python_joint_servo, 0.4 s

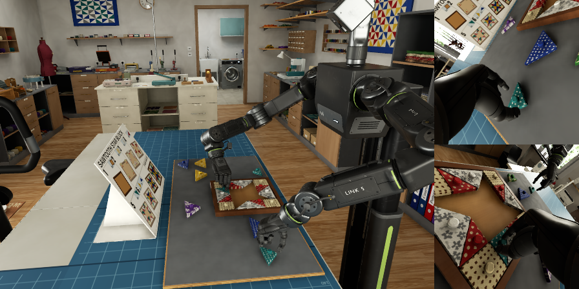R joints 51 23 -62 72 88 -74 -73, 502 -41 39, 0 0 -100, -31 95 0, 5, tips 13 27 105, 13 52 106, 6 38 54, -8 35 48, -18 35 44. L joints 48 83 -83 111 68 -23 5, 424 343 46, 0 0 -100, -86 51 0, 24, tips 13 -14 104, 13 -64 105, 5 -37 63, -8 -34 55, -18 -33 50. Torso joints 885. Base. Camera 636 1031 597, -9 -94 -33, -99 10 -2
right.servo_j([0.889, 0.393, -1.086, 1.255, 1.536, -1.294, -1.266])
right.gripper.move(0.005)
right.move_thumb(0.013, 0.027, 0.105)
right.move_index(0.013, 0.052, 0.106)
right.move_middle(0.006, 0.038, 0.054)
right.move_ring(-0.008, 0.035, 0.048)
right.move_little(-0.018, 0.035, 0.044)
left.servo_j([0.839, 1.448, -1.451, 1.933, 1.179, -0.398, 0.088])
left.gripper.move(0.024)
left.move_thumb(0.013, -0.014, 0.104)
left.move_index(0.013, -0.064, 0.105)
left.move_middle(0.005, -0.037, 0.063)
left.move_ring(-0.008, -0.034, 0.055)
left.move_little(-0.018, -0.033, 0.050)
torso.move(0.885)
base.move(0.000, 0.000, 0.000)

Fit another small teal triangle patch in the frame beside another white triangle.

right.servo_j([0.907, 0.429, -1.070, 1.313, 1.550, -1.326, -1.231])
right.gripper.move(0.018)
right.move_thumb(0.013, 0.016, 0.105)
right.move_index(0.013, 0.063, 0.105)
right.move_middle(0.006, 0.037, 0.057)
right.move_ring(-0.008, 0.034, 0.051)
right.move_little(-0.018, 0.035, 0.045)
left.servo_j([0.839, 1.448, -1.451, 1.934, 1.177, -0.398, 0.089])
left.move_index(0.012, -0.065, 0.105)
left.move_middle(0.005, -0.037, 0.062)
left.move_little(-0.017, -0.033, 0.050)
